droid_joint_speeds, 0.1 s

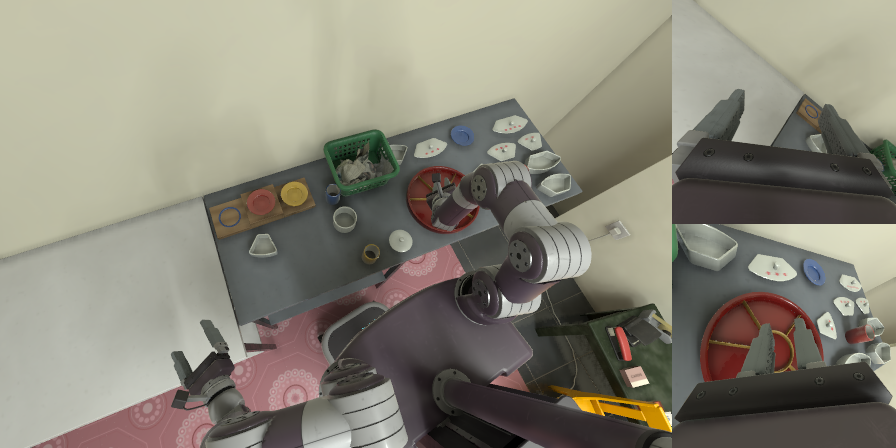R joints 23 14 82 83 28 -54 132, 392 -421 145, 52 -63 -57, -25 -75 60, 28. L joints 73 0 79 92 -68 -71 -151, 342 447 272, 95 13 -27, 22 -92 33, 94. Torso joints 837. Base. Camera 170 193 1092, 28 -22 -93, -53 -85 4

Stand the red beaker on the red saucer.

[0.75, 0.16, -0.11, -0.28, -0.28, 0.27, 0.30, 0.71, 0.00, 0.00, 0.00, 0.00, 0.00, 0.00, 0.00, 0.00, 0.000, 0.000, 0.000, 0.00]
